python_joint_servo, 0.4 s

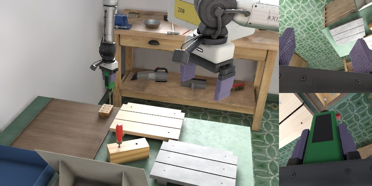R joints 1 80 -81 89 48 -13 27, 100 -580 219, 0 0 -100, 25 -97 0, 42. L joints 108 71 -97 107 99 -98 37, 461 410 733, 0 0 -100, 0 -100 0, 94. Torso joints 753. Base. Camera 979 855 1088, -53 -69 -50, -80 60 2
right.servo_j([0.015, 1.395, -1.420, 1.545, 0.835, -0.223, 0.464])
right.gripper.move(0.042)
left.servo_j([1.891, 1.237, -1.691, 1.876, 1.726, -1.713, 0.644])
left.gripper.move(0.094)
torso.move(0.753)
base.move(0.000, 0.000, 0.000)

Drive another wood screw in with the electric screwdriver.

right.servo_j([0.025, 1.374, -1.430, 1.517, 0.857, -0.218, 0.441])
right.gripper.move(0.032)
